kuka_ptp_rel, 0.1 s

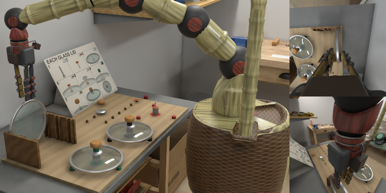R joints -17 47 11 48 0 74 -63, 788 230 247, 0 0 -100, 99 -17 0, 30. Torso joints 262. Base. Camera -52 1391 772, 28 -89 -37, -95 -30 1

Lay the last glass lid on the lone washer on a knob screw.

; hold
